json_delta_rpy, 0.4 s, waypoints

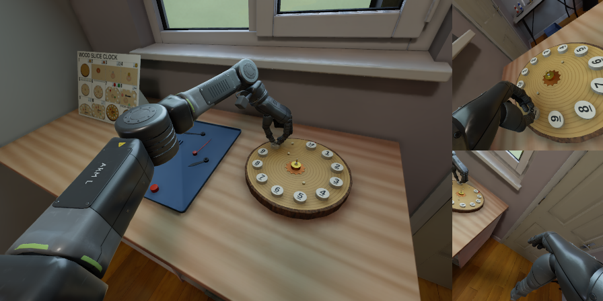R 300 -380 361, 1 0 -100, 100 0 1, 96, tips 15 -12 123, 21 106 124, 4 106 125, -13 107 122, -28 104 102. L 682 181 62, 0 0 -100, -24 97 0, 6, tips 16 -37 123, 23 -57 125, 6 -57 125, -9 -40 65, -21 -39 59. Base. Head 29 30. Camera 173 42 467, 64 41 -65, 47 -88 -10

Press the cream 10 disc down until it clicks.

{"right": {"rotation": {"roll": -0.2, "pitch": 0.4, "yaw": 0.1}}, "left": {"position": {"x": -0.4, "y": -0.1, "z": -11.9}, "rotation": {"roll": 0.0, "pitch": 0.0, "yaw": -0.2}, "grip": 0.10, "thumb": {"thumb_x": -0.6, "thumb_y": 2.4, "thumb_z": 0.9}, "index": {"index_x": -0.1, "index_y": -1.8, "index_z": 0.3}, "middle": {"middle_x": 0.0, "middle_y": -2.0, "middle_z": 0.0}, "ring": {"ring_x": 0.0, "ring_y": 0.8, "ring_z": 0.5}, "little": {"little_x": 0.5, "little_y": 0.8, "little_z": 1.1}}, "head": {"pan": -0.1, "tilt": 0.0}}
